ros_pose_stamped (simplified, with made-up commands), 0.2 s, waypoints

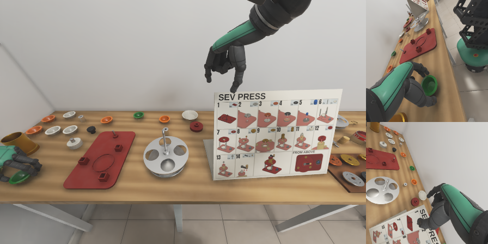R 468 -101 307, 7 -5 -100, 77 64 2, 43, tips 15 7 124, 15 87 125, 7 44 75, -10 40 66, -21 39 59. L 356 564 24, 0 -2 -100, -34 94 -2, 65, tips 15 -7 124, 24 -87 126, 6 -87 125, -10 -40 66, -21 -39 60. Base. Head 0 32. Camera 149 0 436, 77 0 -64, 0 -100 0
right_pose: {position: {x: 0.4684, y: -0.1014, z: 0.3065}, orientation: {x: 0.426, y: 0.904, z: -0.009, w: 0.041}}
right_gripper: {position: 0.0431}
right_thumb: {thumb_x: 0.0152, thumb_y: 0.0071, thumb_z: 0.1240}
right_index: {index_x: 0.0151, index_y: 0.0869, index_z: 0.1253}
right_middle: {middle_x: 0.0065, middle_y: 0.0436, middle_z: 0.0745}
right_ring: {ring_x: -0.0099, ring_y: 0.0401, ring_z: 0.0657}
right_little: {little_x: -0.0213, little_y: 0.0394, little_z: 0.0590}
left_pose: {position: {x: 0.3561, y: 0.5637, z: 0.0241}, orientation: {x: 0.174, y: -0.985, z: 0.009, w: 0.001}}
left_gripper: {position: 0.0649}
left_thumb: {thumb_x: 0.0147, thumb_y: -0.0069, thumb_z: 0.1244}
left_index: {index_x: 0.0238, index_y: -0.0865, index_z: 0.1255}
left_middle: {middle_x: 0.0062, middle_y: -0.0870, middle_z: 0.1251}
left_ring: {ring_x: -0.0100, ring_y: -0.0403, ring_z: 0.0663}
left_little: {little_x: -0.0213, little_y: -0.0390, little_z: 0.0598}
base: {forward: 0.0000, left: 0.0000, turn_left: 0.000}
head: {pan: -0.001, tilt: 0.560}

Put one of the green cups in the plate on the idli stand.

right_pose: {position: {x: 0.4743, y: -0.1573, z: 0.3408}, orientation: {x: 0.424, y: 0.900, z: -0.038, w: 0.098}}
right_thumb: {thumb_x: 0.0152, thumb_y: 0.0072, thumb_z: 0.1240}
right_index: {index_x: 0.0151, index_y: 0.0870, index_z: 0.1253}
right_middle: {middle_x: 0.0066, middle_y: 0.0436, middle_z: 0.0738}
right_ring: {ring_x: -0.0099, ring_y: 0.0402, ring_z: 0.0655}
right_little: {little_x: -0.0210, little_y: 0.0394, little_z: 0.0591}
left_pose: {position: {x: 0.3562, y: 0.5636, z: 0.0243}, orientation: {x: 0.174, y: -0.985, z: 0.008, w: 0.001}}
left_thumb: {thumb_x: 0.0148, thumb_y: -0.0065, thumb_z: 0.1244}
left_index: {index_x: 0.0238, index_y: -0.0863, index_z: 0.1255}
left_middle: {middle_x: 0.0062, middle_y: -0.0868, middle_z: 0.1251}
left_ring: {ring_x: -0.0100, ring_y: -0.0403, ring_z: 0.0659}
left_little: {little_x: -0.0210, little_y: -0.0389, little_z: 0.0591}
base: {forward: 0.0000, left: 0.0001, turn_left: 0.000}
